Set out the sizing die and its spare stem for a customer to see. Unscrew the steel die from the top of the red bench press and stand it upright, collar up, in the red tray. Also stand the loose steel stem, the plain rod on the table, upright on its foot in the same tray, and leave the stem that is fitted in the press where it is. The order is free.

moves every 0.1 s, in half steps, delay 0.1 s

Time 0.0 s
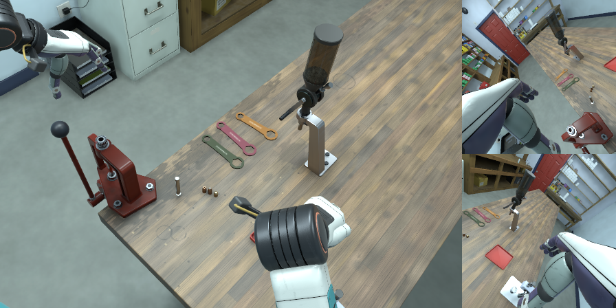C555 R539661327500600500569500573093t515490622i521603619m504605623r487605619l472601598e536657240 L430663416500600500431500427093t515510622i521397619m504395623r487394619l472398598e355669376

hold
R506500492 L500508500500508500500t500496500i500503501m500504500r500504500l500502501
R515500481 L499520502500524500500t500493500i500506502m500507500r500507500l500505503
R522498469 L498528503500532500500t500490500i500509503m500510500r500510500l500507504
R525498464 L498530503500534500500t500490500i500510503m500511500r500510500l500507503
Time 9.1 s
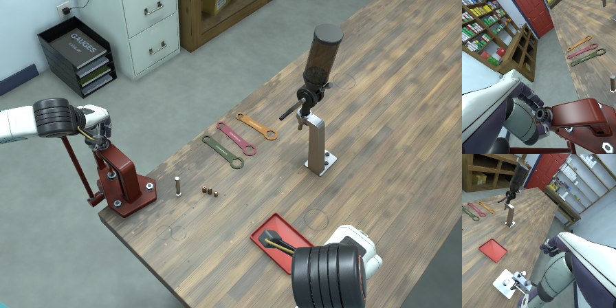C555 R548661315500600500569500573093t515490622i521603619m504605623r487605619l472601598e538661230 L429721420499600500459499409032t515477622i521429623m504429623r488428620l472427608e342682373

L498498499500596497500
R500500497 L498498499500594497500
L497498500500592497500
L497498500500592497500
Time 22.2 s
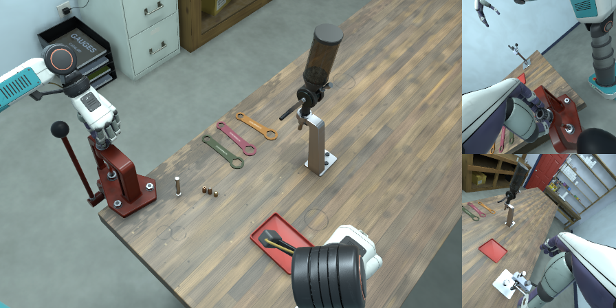C555 R548661315500600500569500573093t515490622i521603619m504605623r487605619l472601598e538661230 L429720420500600500417500555022t515472622i522435623m504434623r488436619l472433608e353683379

L498498499500398500500t502487495i499508498m500504498r500504500l500505500
L500498500501396498500t503474488i499517495m500508496r500504500
L500498500501400498500t504469485i499521494m501511495
L502498501501404498500
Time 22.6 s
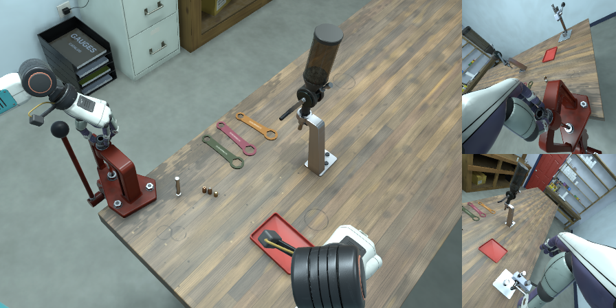C555 R548661315500600500569500573093t515490622i521603619m504605623r487605619l472601598e538661230 L429720420499600500400499494019t515469621i522436623m504434623r488440619l472438608e341686374

L503498500500406500500t504470485i498521493m501512495
L502498501500406500500t503472486i497519494m500511496
L502498501500404500500t503476489i497516495m500510496e517478508
L500498503500400500500t503480491i497514496m501508497
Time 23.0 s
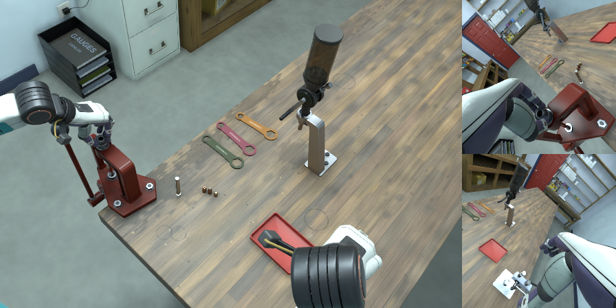C555 R548661315500600500569500573093t515490622i521603619m504605623r487605619l472601598e538661230 L429720420500600500428500430017t515468621i523437623m504435623r488441619l472438608e337688371

L500498503500394500500t502483493i498512497m501507497
L500498503500390500500t501485495i499511498m501506498
L499498504500390500500t500486495m500505498e586452533
L498498503500390500500
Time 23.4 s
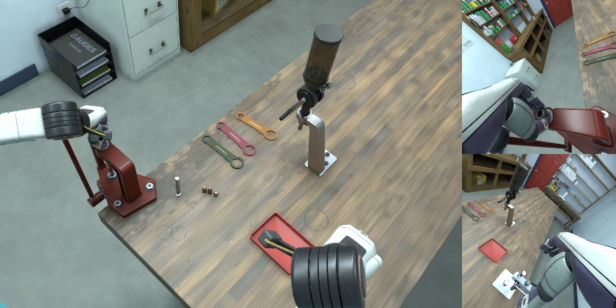C555 R548661315500600500569500573093t515490622i521603619m504605623r487605619l472601598e538661230 L430720420500600499499499400019t516469621i521436623m504435623r488441619l472438608e348680376

L496498502500390503500i499509498e597458524
L497500500500390503500t501483494e596456516
L497498500499394502500t502479492i499511497m501505498e589460508
L497496500500404500500t502477491i499512497e577464501
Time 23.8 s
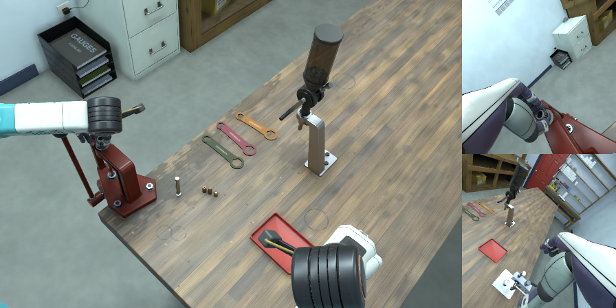C555 R548661315500600500569500573093t515490622i521603619m504605623r487605619l472601598e538661230 L430720421500600500573500432019t515470622i521438623m504436622r488441619l472438608e368671382

L497492500502432501500t502476490i499513496m500506498e554468496
L498490499502462501500t503474489i499515496m500507498e529478495
Lt503475489
L497492498t503474489i499516495m501510497r500502500l500502500
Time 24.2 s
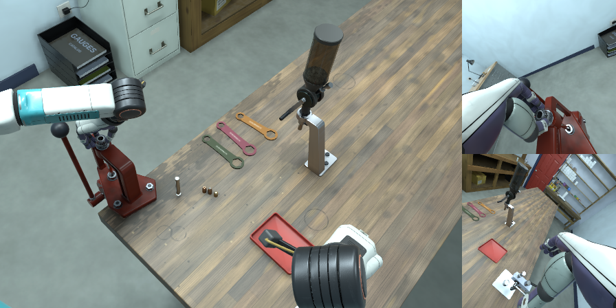C555 R548661315500600500569500573093t515490622i521603619m504605623r487605619l472601598e538661230 L429720421500600500598500478018t515469621i521437623m504435623r488441619l472438608e381665382

Lt503475490i500515496m501509497
Lt502479492i500512497m500507498
Lt501486495i500508498m500504498
L498496499t500496499i499502500m500501500r500499500l500499500
L500500497498508499500t500500499i499499500m500499500
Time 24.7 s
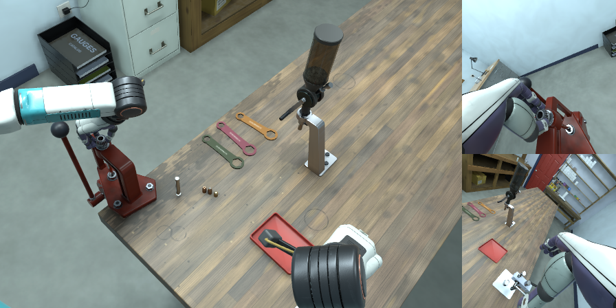C555 R548661315500600500569500573093t515490622i521603619m504605623r487605619l472601598e538661230 L429719421499600500598501480018t515470622i522438623m504436623r488443619l472440608e381664381

L500500497498520499500i499498500r500498500l500498500
L500502497501534498500t500500499m500499500r500498500l500498500
L500502497501560498500t499500500i499499500m500499500r500498500l500497500
L500500497500584500500t499503500i500496500m500496500r500496500e437502490
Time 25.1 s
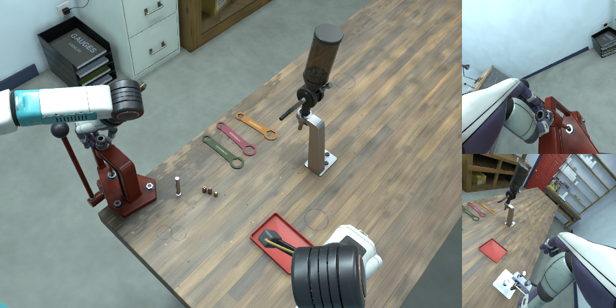C555 R548661315500600500569500573093t515490622i521603619m504605623r487605619l472601598e538661230 L429720421500600500594500466022t516472621i521436623m504435623r488441619l472439608e378665381

L500500497500598500500t499506500i500493499m500494499r500491500l500492500
L500500497500606500500i500493499m500496500r500491500l500490500
L501498498498610499500t500502500i500497500r500493500
L500498497498610499500t500499500
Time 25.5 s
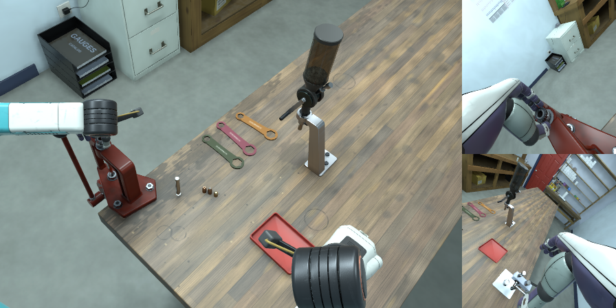C555 R548661315500600500569500573093t515490622i521603619m504605623r487605619l472601598e538661230 L429720420500600500549500413033t515477622i521429622m504429623r488432619l472431608e362668379

L500498497501610498500r500498500
L498500499501608498500
L497500498500602497500
L498498499498598499500
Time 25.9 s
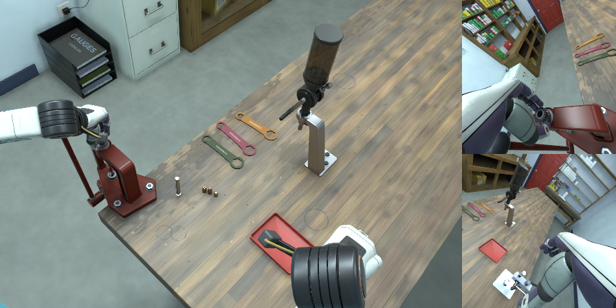C555 R548661315500600500569500573093t515490622i521603619m504605623r487605619l472601598e538661230 L430720420499600500460500408032t515476622i521429623m504429623r488429619l472427608e340684372

L498498499498594499500
L497500500498592499500
L497500500500592497500
L499498502500592497500
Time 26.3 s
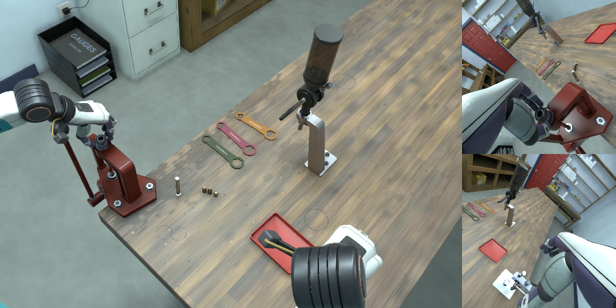C555 R548661315500600500569500573093t515490622i521603619m504605623r487605619l472601598e538661230 L429720420499600500414499449032t515476622i521429623m504429623r488429619l472427608e337687371

L499498502500592500500
L500500500500600500500
L498500499500606500500
L499500502500598500500
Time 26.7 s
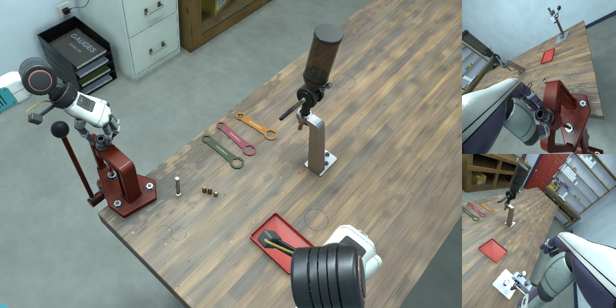C555 R548661315500600500569500573093t515490622i521603619m504605623r487605619l472601598e538661230 L429720420500600500404500528032t515476622i521429623m504429623r488429619l472427608e350683378

L500498500500582500500
L498498499500550500500
L498500499
hold
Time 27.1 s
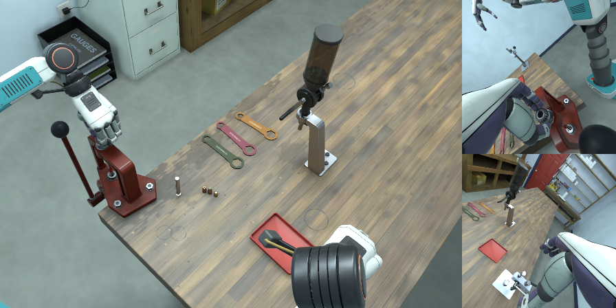C555 R548661315500600500569500573093t515490622i521603619m504605623r487605619l472601598e538661230 L429720420501600500429501570032t515476622i521429623m504429623r488429619l472427608e360682382

hold
hold
hold
L500498500500496500500t500497501i500504500m500504500r500503500l500501500
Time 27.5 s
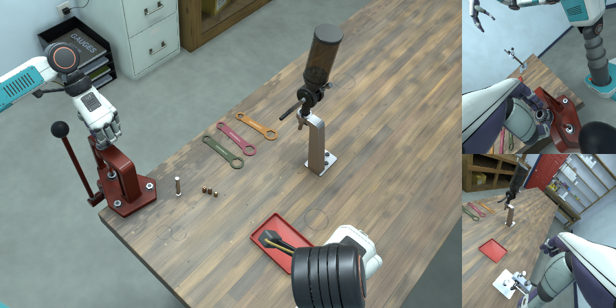C555 R548661315500600500569500573093t515490622i521603619m504605623r487605619l472601598e538661230 L429720420500600500429500570032t515476622i521429623m504429623r488429619l472427608e360682382

L500498500500488500500t500494501i500506500m500506500r500505500l500505500
L498498499500464500500t500495500i500506500m500506500l500508500
L498500499500438500500t500494500i500506500m500505500r500505500l500503500
L498498499500414500500t501493498i500505499m500502499r500506500l500503500e426514468
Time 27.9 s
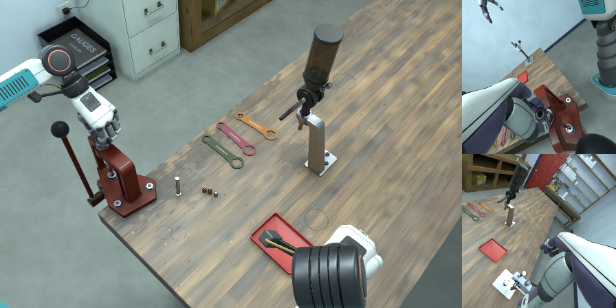C555 R548661315500600500569500573093t515490622i521603619m504605623r487605619l472601598e538661230 L429720420500600500417500555023t515472622i521434623m504435623r488433619l472433608e357682381

L500498500500398500500t503478492i500512497m500506497r500506500l500505500
L501500498500396500500t505467484i499520494m501510495
L501498498501400498500t504469485r500502500
L503498500501404498500t504469485i499521494m501511496r500502500l501502500
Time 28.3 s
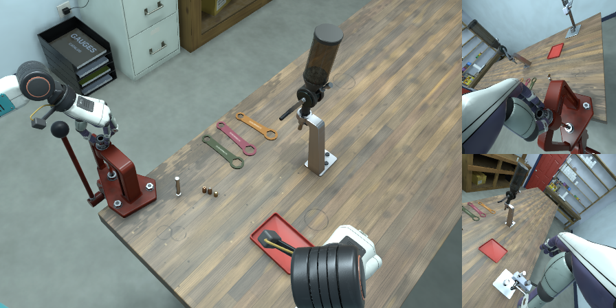C555 R548661315500600500569500573093t515490622i521603619m504605623r487605619l472601598e538661230 L429720420499600500401499485018t515469622i521435623m504435623r488440619l472438608e342686374

L502498501501408498500t502472486
L502498504500408500500t501473488i499519495m500512496l500501500
L501498506500402500500t501477490i499516496m500511496e518478509
L499498504500398500500t500481492i499514496m500509497
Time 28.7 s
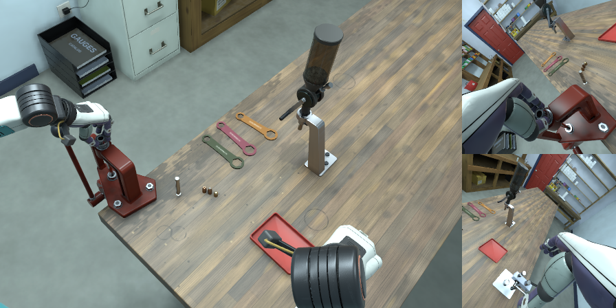C555 R548661315500600500569500573093t515490622i521603619m504605623r487605619l472601598e538661230 L430720420500600500442500418017t517468621i521437623m503435623r488441619l472439608e339687372

L498498503500394500500t499485494i500510497m501506498
L498500503500392500500t498489496i500507498m501505498e570450531
L498500503500390500500t498491498i500506499m501504499
L496498502500388500500t498492498i499505499
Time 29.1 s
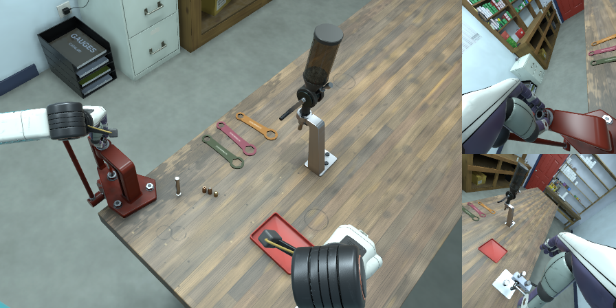C555 R548661315500600500569500573093t515490622i521603619m504605623r487605619l472601598e538661230 L430720420501600500509500400018t516470622i522437623m504435623r488441619l472439608e348680376

L496500502499390502500t499488496i499506499m500505498e597460524
L497500500499392502500t500486495m500506498e596458516
L496498499500394503500e589462508
L496496499500404503500t500484494i499508498m500506498e579466503
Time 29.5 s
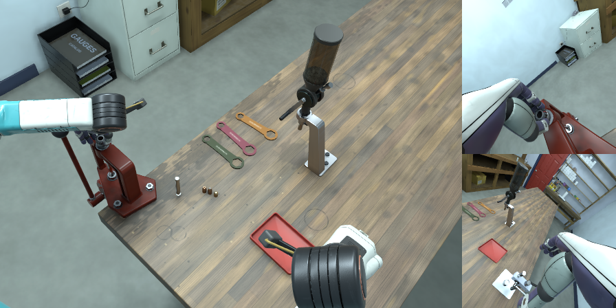C555 R548661315500600500569500573093t515490622i521603619m504605623r487605619l472601598e538661230 L430720421501600500579499439018t515470622i521437623m504436623r488441619l472439608e368671382

L497494498500432500500t500483494e552470497
L497492498501462498500
L497492498500484500500t500481493i499510497m501508497e511488496
Lt501479492i499511497
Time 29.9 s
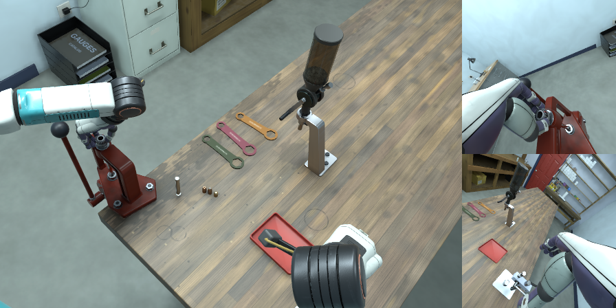C555 R548661315500600500569500573093t515490622i521603619m504605623r487605619l472601598e538661230 L429719421500600500598500480018t515470622i521438623m504436623r488441619l472439608e381664382

hold
L497492498501502498500
L497494498t500484495i500508498m500505498
L498496496501504498500t500495499i500502500m500501500
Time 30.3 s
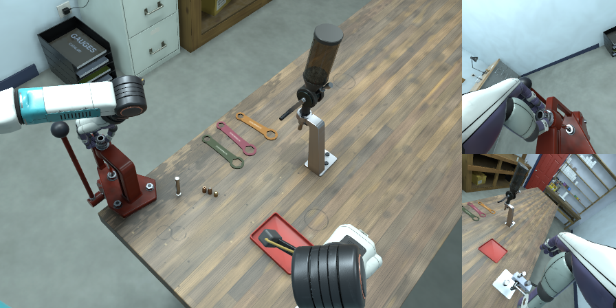C555 R548661315500600500569500573093t515490622i521603619m504605623r487605619l472601598e538661230 L429719421500600500598500481018t516470622i521438623m505436623r488441619l472439608e381664381

L500500497500508500500t500500499i500499500m500499500
L498500499498520499500t500500499r500499500l500499500
L500502497498536499500t499500500i500499500m500499500r500498500l500498500
L500500497501560498500t499500500i500499500m500498500r500498500
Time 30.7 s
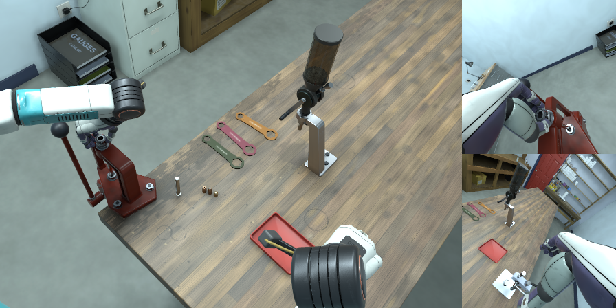C555 R548661315500600500569500573093t515490622i521603619m504605623r487605619l472601598e538661230 L429719421500600500596500471022t516472622i521436623m504435623r488441619l472439608e380664381

L501500498501584498500t499502500i500496500m500496500r500496500l500495500e435502490
L501500498500600500500t499505500i500493500m500495500r500492500l500493500
L500500497500608500500r500491500l501494500
L500500497498610499500t499502500i500497500r500493500l501494500
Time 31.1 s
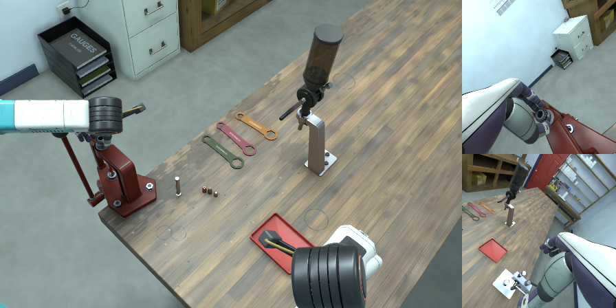C555 R548661315500600500569500573093t515490622i521603619m504605623r487605619l472601598e538661230 L430720420499600500549500413032t515476622i521429623m504430623r488433619l472432608e362668379

L500498497498610499500t500499500l500495500
L500498497501610498500i500501500
L498498499501608498500
L498498499500602497500
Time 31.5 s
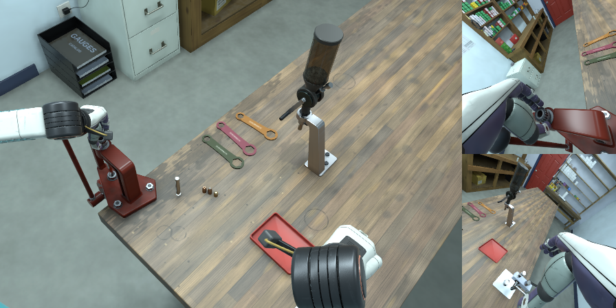C555 R548661315500600500569500573093t515490622i521603619m504605623r487605619l472601598e538661230 L430720420499600500479500402032t515476622i521429623m504429623r488429619l473427608e346678375

L498498499498598499500
L498500499498594499500
L497500500498592499500
L497498500498592499500
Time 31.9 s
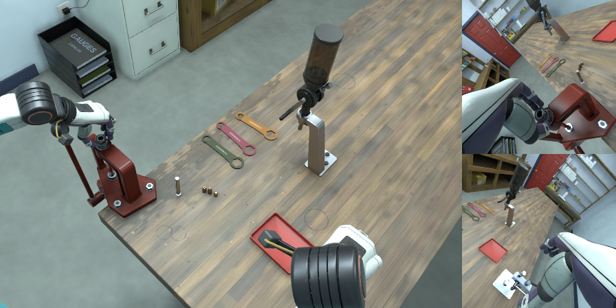C555 R548661315500600500569500573093t515490622i521603619m504605623r487605619l472601598e538661230 L429720420499600500419499442031t515476622i521429623m504429623r488429619l472427608e337687371

L499498502500594497500
L499500502498596499500
L497500500500602500500
L500498500500606500500
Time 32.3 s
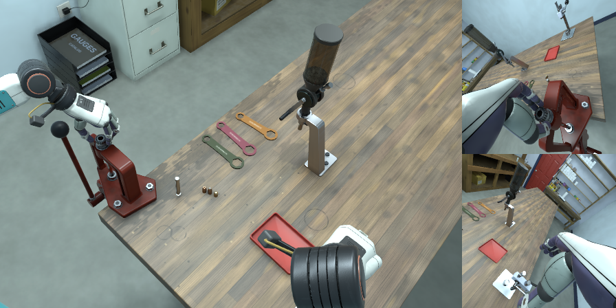C555 R548661315500600500569500573093t515490622i521603619m504605623r487605619l472601598e538661230 L429720420499600500402499520031t515476622i521429623m504429623r488429619l472427608e346684376

L500498500498598499500
L500498500500580500500
L498500499500546500500
hold
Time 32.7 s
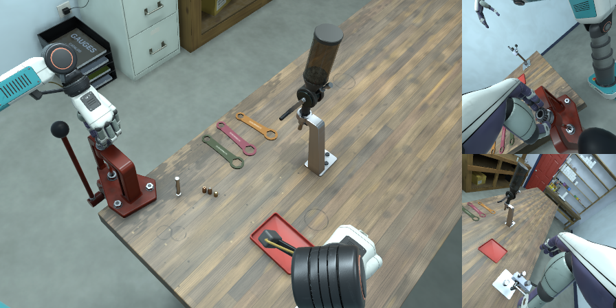C555 R548661315500600500569500573093t515490622i521603619m504605623r487605619l472601598e538661230 L429719420501600500429501570031t515476622i521429623m504429623r488429619l472427608e360681382

hold
hold
L500500500502496501500t500497500i500503500m500503500r500502500
L500498500502488501500t500494500i500506500m500506500r500505500l500503500
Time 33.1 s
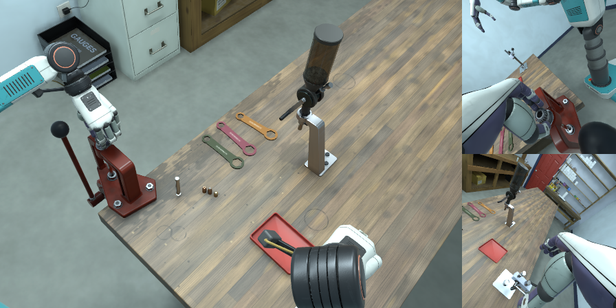C555 R548661315500600500569500573093t515490622i521603619m504605623r487605619l472601598e538661230 L429720420500600500428500570030t515475622i521430623m504430623r488429619l472427608e360681382

L498498499500464500500i500506500m500506500l500507500
L498500499500436500500t500495500i500506500m500506500r500505500l500505500
L498500499500412500500t501493498i499506499m500502499r500506500l500503500
L500498500500398500500t503478491i499513497m500506497r500506500l500505500
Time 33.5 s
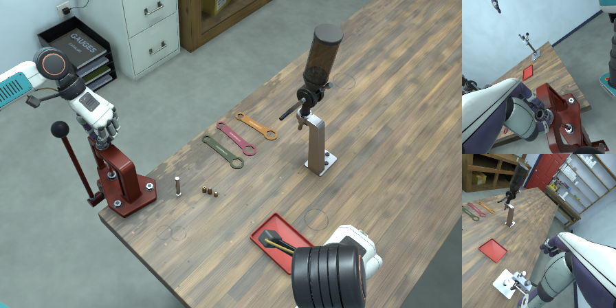C555 R548661315500600500569500573093t515490622i521603619m504605623r487605619l472601598e538661230 L429720420499600500409499541022t515471623i522435623m504435624r488435619l472433608e353683379

L500498500501398498500t505467484i499520495m500509496l500506500e432520463
L501498498501402498500t504471486i499519494
L503498500501404498500t504472487i499520494m500510496r500502500l500503500
L503498500501406498500t504474488i498518495m501509497
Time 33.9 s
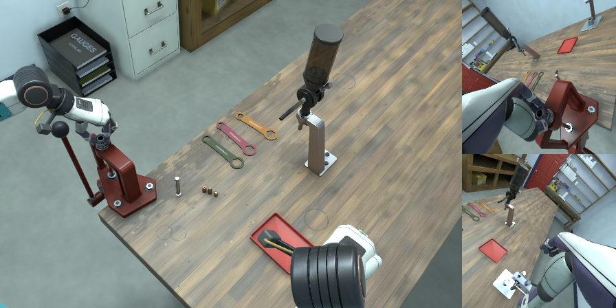C555 R548661315500600500569500573093t515490622i521603619m504605623r487605619l472601598e538660230 L429720420499600500405499468018t514468622i522435623m504435623r488440619l472439608e339687372

L502498501500406500500t504477490i498516495m501507497
L502498501500404500500t504480492i498514496m501506498e517480508
L502498501500400500500t503483494i499513497m500505498
L500498503500394500500t502484495i500512498
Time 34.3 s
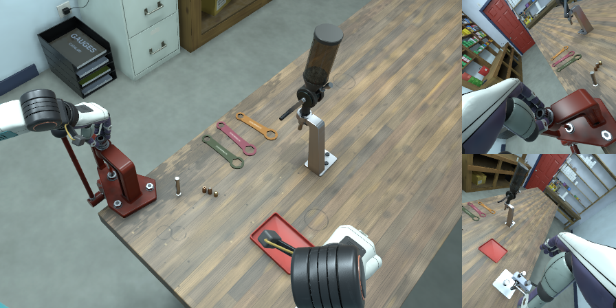C555 R548661315500600500569500573093t515490622i521603619m504605623r487605619l472601598e538661230 L429720420500600500450500413019t515469622i521434623m504436623r488442619l472440608e339687372

L500498503499390502500i500513497
L500498503499390502500t501484494m500504499e588444533
L500500503499390502500t501485494i499511497
L498498503500388503500t502485495i499510498m501503499
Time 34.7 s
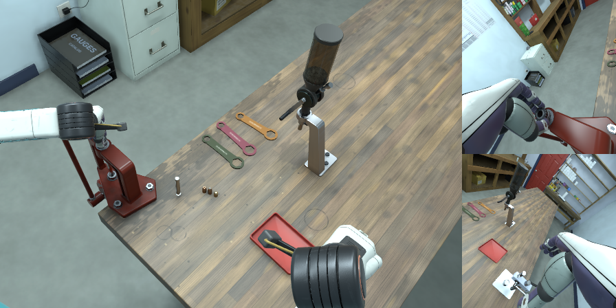C555 R548661315500600500569500573093t515490622i521603619m504605623r487605619l472601598e538661230 L430719420501600500529499404019t514470622i522436623m504436623r488442619l472440608e353677378

L499498502500390503500t503482494i499510498e599460519
L499498502499392502500t504476491i499514497m501505499e592456508
L497496500499402502500m500505498e580460501
L497494500499432502500t505477491i499513497e555470497
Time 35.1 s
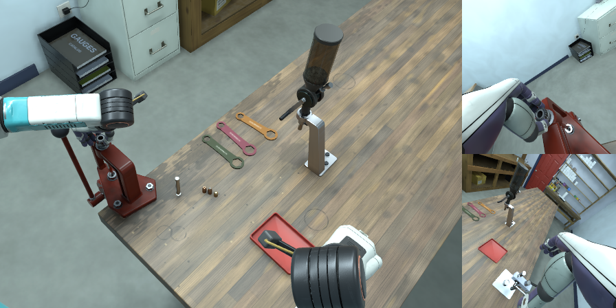C555 R548661315500600500569500573093t515490622i521603619m504605623r487605619l472601598e538661230 L429719421501600500589500455019t514470622i522437623m504436623r488442619l472440608e373669382

L497492500499460502500t505479492i499512497m500504498e532478494
L497490500t505481493i499510498e515488497
L500492500500494500500t505482494i499509498m500503499e508494499
Lt505484494i499508498m500502499
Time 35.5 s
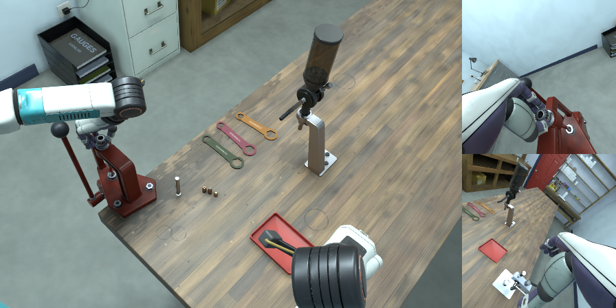C555 R548661315500600500569500573093t515490622i521603619m504605623r487605619l472601598e538661230 L429719421500600500598501479019t514471622i522437623m504437622r488442619l472440608e381664381

L498494499498500499500t505485495i499507498
Lt503490497i499505499m500501500
L500496500498502499500t500497499i500502500
L500500500498508499500t499500500i501500500m500499500
